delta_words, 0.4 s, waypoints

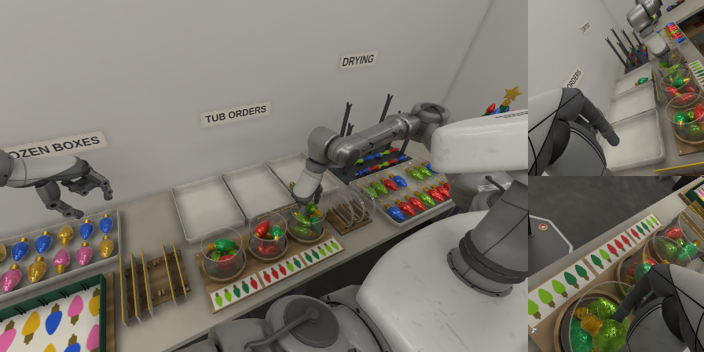R 166 577 566, 26 94 23, -70 35 -62, 24, tips 14 22 134, 17 77 135, 7 49 67, -12 46 60. L -359 372 367, 11 99 13, -65 17 -74, 28, tips 14 -21 134, 17 -81 136, 7 -47 80, -11 -44 71. Base. Camera 685, 1 62 78, 100 -2 0

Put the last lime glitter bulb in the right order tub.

R left 1 up 5 open 3t500499500i500502500m500500501r500500501 L right 0t499500500m500500499r500500500 B500500500
